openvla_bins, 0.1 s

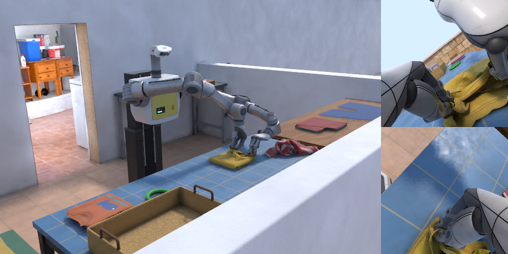R 263 125 2284, -38 91 -15, 60 37 71, 0, tips 17 41 135, 26 53 135, 3 52 135, -11 49 131. L 357 151 2189, -38 91 -16, 59 37 71, 0, tips 17 -42 135, 26 -55 136, 7 -56 136, -11 -52 131. Base. Camera 810, -3 -96 -28

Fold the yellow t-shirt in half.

128 128 128 128 128 128 1 126 113 134 130 140 131 128 137 130 128 132 128 128 128 128 128 128 128 0 126 143 133 130 118 131 128 120 130 128 123 128 128 128 128
